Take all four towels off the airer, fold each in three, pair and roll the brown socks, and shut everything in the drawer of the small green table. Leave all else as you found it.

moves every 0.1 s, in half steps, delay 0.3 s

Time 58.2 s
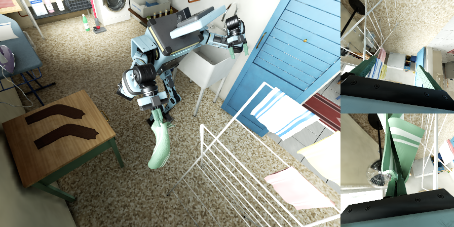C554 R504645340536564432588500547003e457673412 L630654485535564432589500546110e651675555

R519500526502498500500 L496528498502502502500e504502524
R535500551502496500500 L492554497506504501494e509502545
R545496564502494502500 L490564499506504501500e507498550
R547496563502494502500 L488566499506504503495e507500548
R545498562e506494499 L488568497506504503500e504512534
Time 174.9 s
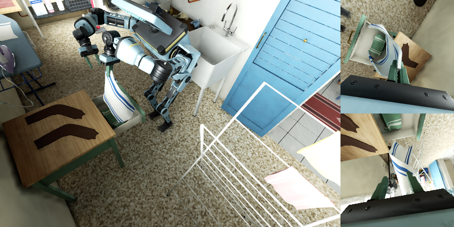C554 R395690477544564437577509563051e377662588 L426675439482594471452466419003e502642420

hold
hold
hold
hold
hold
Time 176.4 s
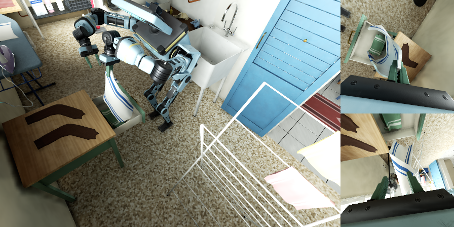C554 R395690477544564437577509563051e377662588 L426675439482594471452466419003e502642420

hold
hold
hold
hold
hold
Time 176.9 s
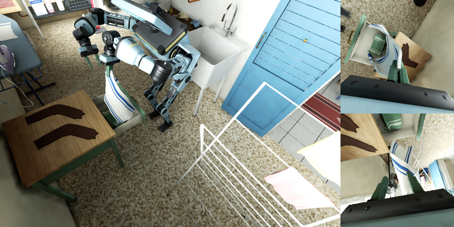C554 R395690477544564437577509563051e377662588 L426675439482594471452466419003e502642420

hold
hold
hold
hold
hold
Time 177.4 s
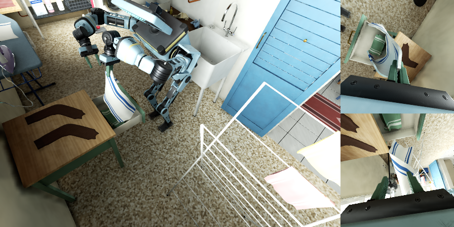C554 R395690477544564437577509563051e377662588 L426675439482594471452466419003e502642420

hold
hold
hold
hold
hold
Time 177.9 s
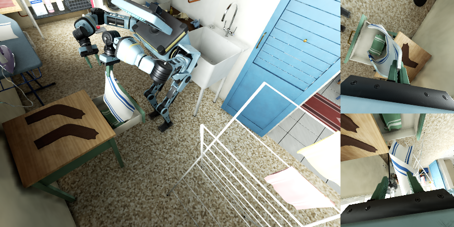C554 R395690477544564437577509563051e377662588 L426675439482594471452466419003e502642420

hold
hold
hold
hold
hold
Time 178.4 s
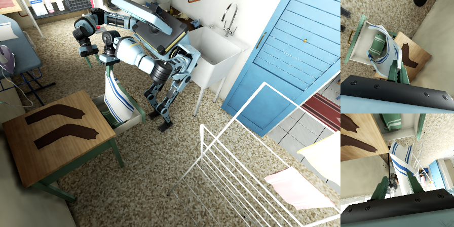C554 R395690477544564437577509563051e377662588 L426675439482594471452466419003e502642420

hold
R508502497496514498500 L496500504500490500500e495492507
R518504496490526497500 L495500507500482500500e487486513
R520504498486532497500 L495498511500480500500
R520502498486532497500 L495498509500478500500
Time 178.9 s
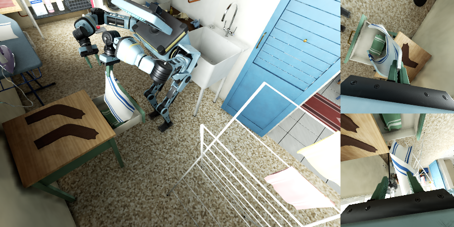C554 R395690477544564437577509563051e377662588 L426675439482594471452466419003e502642420

R520502496488530497500 L493498509500478500500e488482517
R520504496487530495497 L495498509500480500500e492474519
R518502498489528495500 L495498507500482500500e492480517
R516502500492524497500e504484504 L497500506500484500500
R516504498492522497500e496518502 L497500506500484502500
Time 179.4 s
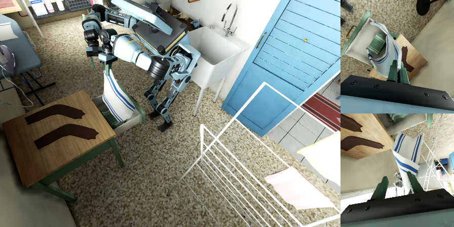C554 R400691476526555421591512539051e378659596 L425675442488594468467466412003e498639424

R518506498490524497500e492540499 L495498507500482502500
R516504498490526497500e489558495 L495498507500482500500e493498509
R516502498487530495500e491564487 L495500509500482498500e493500509
R516500498485532495500 L495498509500480500500e482496516
R518502498486532497500 L493500509500478500500e482496516
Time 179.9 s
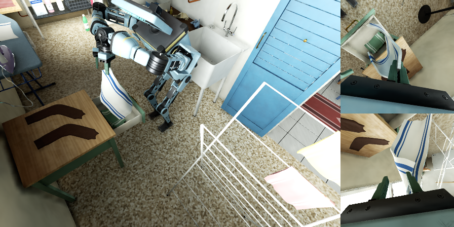C554 R405692476508547412598512515048e378659597 L424674443493594467482466408003e496636428

R518504498488532497500 L495498509500478500500e486494516
R518502498488532497500 L495498509500478500500e488486519
R520504500487532495500 L495500509500480500500e490480523
R520502502486530497500 L493498509500480500500e488484523
R518504502486530497497 L495498511500478500500
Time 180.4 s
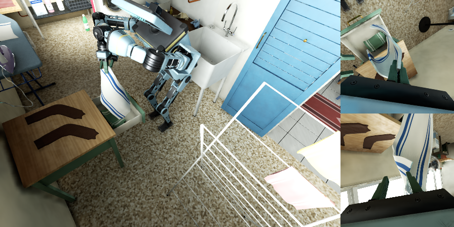C554 R409693475483536408599508485048e376673591 L422674446499594466499466406003e491635432

R518504502488532497500 L495498509500478500500
R518504502488532497500 L495498509500480500500
R512502503492520499500 L496500504500488500500
R504502502
R500500500500502500500 L500500502
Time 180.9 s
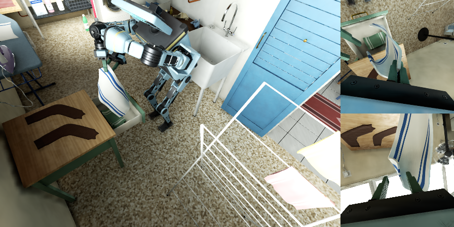C554 R414693476458526413590501457048e378683573 L421673448506594466518466408003e488632437

hold
hold
hold
hold
hold
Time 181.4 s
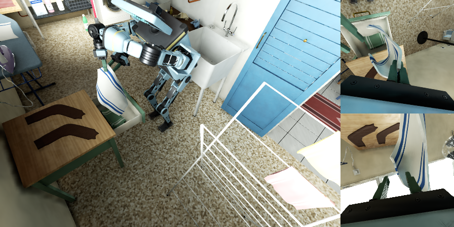C554 R416694476451523416586498449045e380686566 L420674449508594467522466409003e487632438

hold
hold
hold
hold
hold
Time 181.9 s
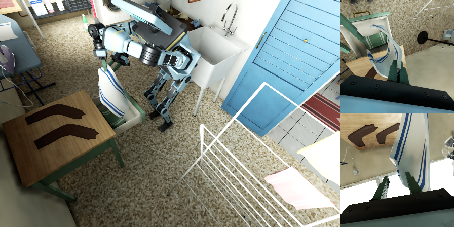C554 R416694476451523416586499449045e380686566 L420674449508594467522466409003e487632438

L500500500500498500500
hold
hold
hold
hold
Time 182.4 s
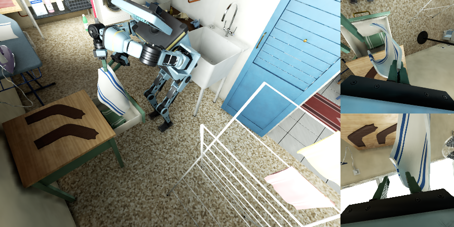C554 R416694476451523416586499449045e380686566 L420673449508594467523466409003e487632438

hold
hold
hold
hold
hold
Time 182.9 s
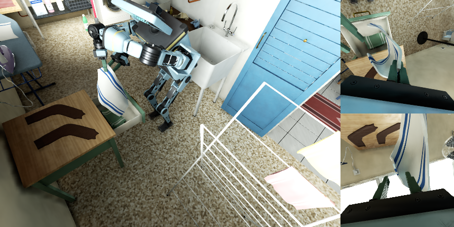C554 R416694476451523416586499449045e380686566 L420674449508594467523466409003e487632438

hold
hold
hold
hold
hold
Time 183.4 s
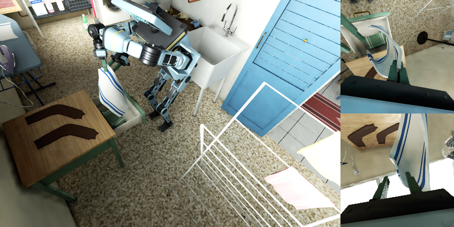C554 R416694476451523416586499449045e380686566 L420674449508594467523466409003e487632438

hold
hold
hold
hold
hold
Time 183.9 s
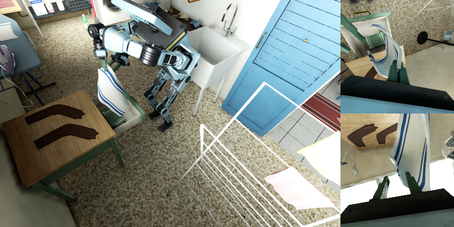C554 R416694476451523416586499449045e380686566 L420674449508594467523466409003e487632438

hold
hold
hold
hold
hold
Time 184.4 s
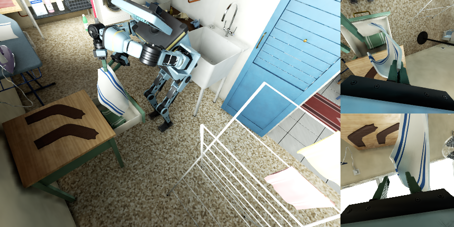C554 R416694476451523416586499449045e380686566 L420674449508594467523466409003e487632438

R483508472507502493495e501492492
R466516445513502489492e503486486
R468516447509502491500e503490486
R478514464504500496497
R483510472
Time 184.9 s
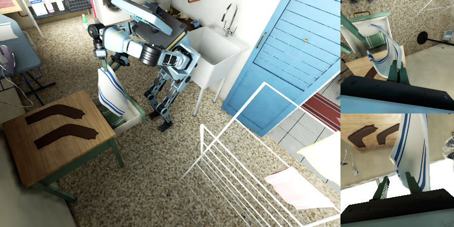C554 R414694474451526417586498449040e380686565 L420673449508594467523466409003e487632438

R483510474500500500496
R483512472
R485512473
R492506485
hold
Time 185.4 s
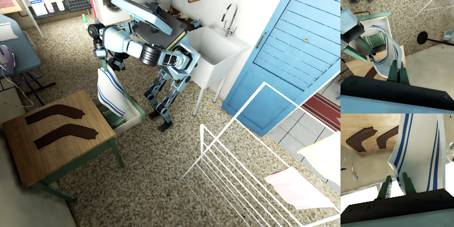C554 R408698463451532419585497448030e381685563 L420674449508594467523466409003e487632438

R500500500
hold
hold
hold
hold
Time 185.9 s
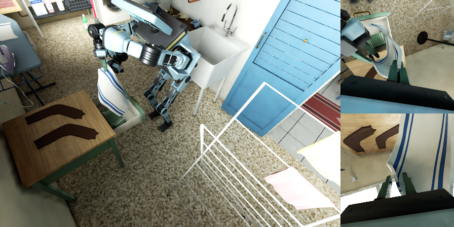C554 R406699460451532419585497448030e381686561 L420674449508594467523466409003e487632438

R500500500500500500470
hold
hold
hold
hold
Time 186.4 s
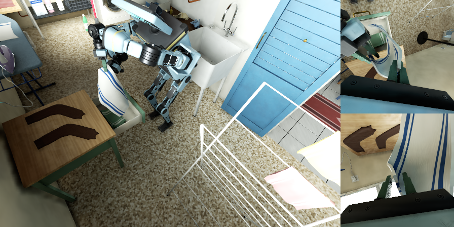C554 R406699459451532419585497448023e381686561 L420674449508594467523466409003e487632438

hold
hold
hold
hold
hold
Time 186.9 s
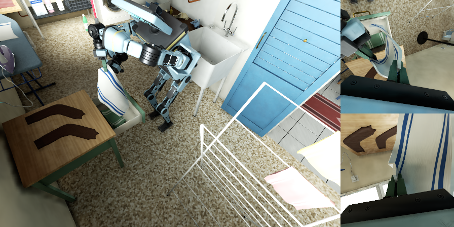C554 R406699459451532419585497448003e381686561 L420674449508594467523466409003e487632438

hold
hold
hold
R498498502508492503500 L498504498500510504500
R494494503515484507500 L497510494503520506500
